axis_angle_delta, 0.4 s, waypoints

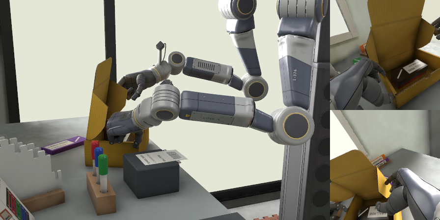R 476 -161 162, 44 75 -50, 86 -50 0, 33, tips 15 15 125, 14 83 125, 6 44 74, -10 41 66, -21 39 60. L 506 64 85, -5 -53 -85, -88 43 -21, 33, tips 13 -13 124, 14 -79 125, 6 -44 75, -10 -40 66, -21 -39 59. Base. Camera 614 1130 444, -20 -95 -25, -98 20 0

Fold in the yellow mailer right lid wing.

right position: 0.9 1.8 -0.2; rotation: -0.08 0.10 -0.99 1.4; gripper: 3.0; thumb: 0.0 0.0 0.0; index: 0.2 -0.8 0.0; middle: 0.0 0.0 0.0; ring: 0.0 0.0 0.0; little: 0.0 0.0 0.0
left position: -0.2 -0.2 -0.6; rotation: 0.30 0.93 -0.19 1.0; gripper: 3.1; thumb: 0.3 -0.2 0.0; index: 0.0 0.1 0.0; middle: 0.0 0.0 0.0; ring: 0.0 0.0 0.0; little: 0.0 0.0 0.0
base: 0.0 0.0 0.0
